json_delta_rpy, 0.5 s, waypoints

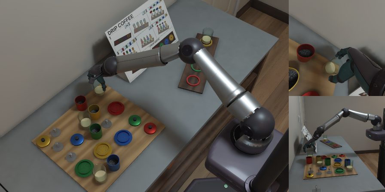R 787 102 945, 0 0 -100, 100 -6 0, 72, tips 15 3 124, 24 90 126, 7 90 125, -10 40 66, -22 39 60. Base. Camera -35 720 2180, 39 -46 -80, -76 -65 0

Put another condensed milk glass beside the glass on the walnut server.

{"arm": {"position": {"x": 0.6, "y": -0.2, "z": -2.3}, "rotation": {"roll": 0.0, "pitch": -0.1, "yaw": 0.0}, "grip": 0.64, "thumb": {"thumb_x": 0.0, "thumb_y": 5.0, "thumb_z": 0.0}, "index": {"index_x": 0.0, "index_y": -4.0, "index_z": 0.0}, "middle": {"middle_x": -0.2, "middle_y": -5.9, "middle_z": 0.0}, "ring": {"ring_x": -0.1, "ring_y": -0.3, "ring_z": -0.7}, "little": {"little_x": 0.5, "little_y": 0.5, "little_z": -0.3}}, "base": {"forward": -0.1, "left": -0.1, "turn_left": 0.0}}
